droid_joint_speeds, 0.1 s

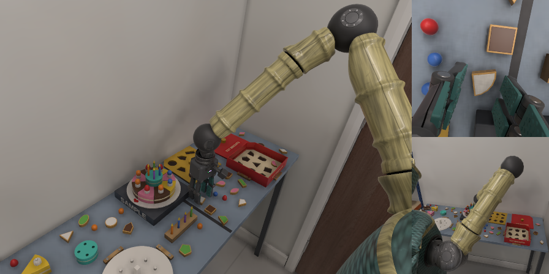R joints 138 25 24 118 -57 -42 59, 648 -180 34, 0 0 -100, 12 99 0, 43. Torso joints 510. Base. Camera 225 387 714, 51 -67 -53, -75 -65 10

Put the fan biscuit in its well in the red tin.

[-0.03, 0.00, -0.01, 0.01, -0.05, 0.03, 0.04, 0.61, -0.002, 0.000, 0.000, 0.00]
